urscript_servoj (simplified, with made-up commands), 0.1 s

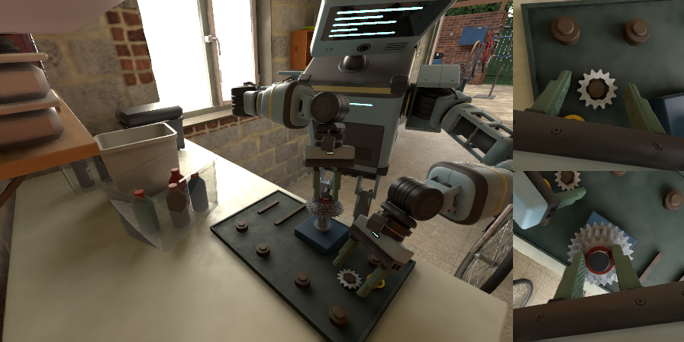R joints 121 7 -88 85 -99 83 51, 538 61 149, 27 12 -96, 47 -88 2, 34. L joints 96 40 -76 90 -113 54 12, 647 159 36, 47 -37 -80, -62 -79 0, 68. Torso joints 411. Base. Camera 1036 187 480, -74 -49 -46, -53 85 -5
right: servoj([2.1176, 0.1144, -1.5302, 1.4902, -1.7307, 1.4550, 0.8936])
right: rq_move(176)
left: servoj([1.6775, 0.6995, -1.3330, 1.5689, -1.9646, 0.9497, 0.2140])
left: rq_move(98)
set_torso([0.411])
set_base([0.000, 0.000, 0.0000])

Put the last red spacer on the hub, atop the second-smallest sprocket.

right: servoj([2.1081, 0.1481, -1.5344, 1.5582, -1.7856, 1.4078, 0.9389])
right: rq_move(195)
left: servoj([1.6774, 0.6993, -1.3329, 1.5676, -1.9639, 0.9495, 0.2130])
set_base([0.000, 0.000, -0.0004])
